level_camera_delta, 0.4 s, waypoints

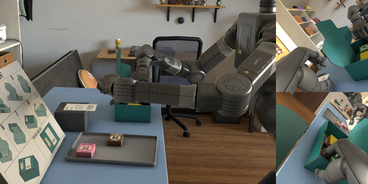R 38 441 1457, -4 99 -15, -6 -15 -99, 10, tips 15 31 125, 24 53 126, 6 58 125, -10 41 63, -21 39 59. L -87 350 1159, -23 76 61, 27 65 -71, 31, tips 15 -24 124, 24 -70 125, 6 -70 125, -10 -40 66, -21 -39 60. Base. Camera 1341, 1 27 96, 100 -3 0

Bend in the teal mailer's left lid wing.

R502513502501500497490t504535484i496486492m499485492r500501498l501501497 L511502535502500501500t500500500i500500500m500500500r500500500l500500500 B500500500
